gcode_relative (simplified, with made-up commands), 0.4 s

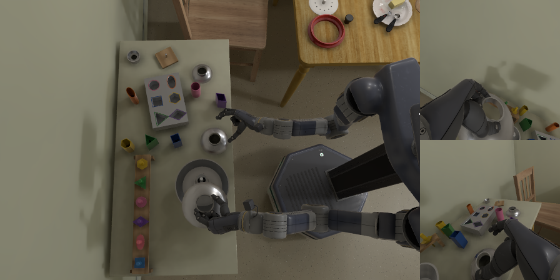R 485 -328 128, 78 8 -63, 10 -99 0, 87, tips 15 -5 125, 24 98 126, 6 97 126, -10 40 66, -21 39 60. L 654 -54 336, 29 -76 -59, -93 -36 0, 35, tips 12 -11 124, 13 -78 125, 6 -45 63, -10 -43 56, -22 -42 51. Base. Camera 675 33 1499, -8 -24 -97, -95 31 1

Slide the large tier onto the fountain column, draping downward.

T1 G91 G1 X0.0 Y-0.3 Z-0.1 A0.0 B0.0 C0.0 S86.9
T2 G91 G1 X-12.4 Y-65.5 Z-8.6 A-0.1 B0.0 C-3.2 S20.3
